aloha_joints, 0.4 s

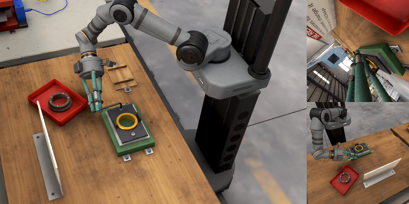R joints -26 64 61 85 22 98 -96, 577 65 93, 13 88 -46, 2 -47 -88, 16. Torso joints 779. Base. Camera 820 1041 1209, -30 -61 -73, -92 38 6
[-0.448, 1.111, 1.071, 1.487, 0.376, 1.714, -1.680, 0.12, 0.779, 0.000, 0.000, 0.000]

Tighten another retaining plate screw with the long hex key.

[-0.437, 1.075, 1.080, 1.463, 0.352, 1.737, -1.699, 0.12, 0.779, 0.000, 0.000, 0.000]
